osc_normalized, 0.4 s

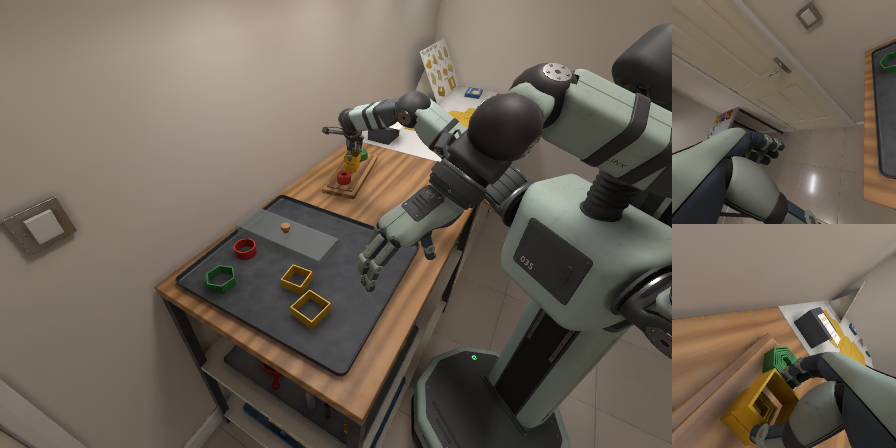R 238 -767 940, 1 -1 -100, -65 -76 0, 48, tips 13 9 105, 20 69 105, 5 69 105, -9 36 47. L 519 40 1224, 0 0 -100, -100 0 0, 81, tips 13 10 103, 18 -89 104, 3 -89 105, -11 -90 102. Base. Camera 706 310 1547, -27 -73 -63, -94 35 0

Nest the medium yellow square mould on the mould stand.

[0.007, 0.016, -0.016, 0.023, 0.023, 0.012, 0.19, 0.000, 0.000, 0.000, 0.000, 0.000, 0.000, 0.000, 0.000, 0.000, 0.000, 0.000, 0.000, -0.001, -0.002, 0.000, 0.000, 0.000, 0.000, -1.00, 0.000, 0.000, 0.000, 0.000, 0.000, 0.000, 0.000, 0.000, 0.000, 0.000, 0.000, 0.000, 0.000, 0.000, 0.000]
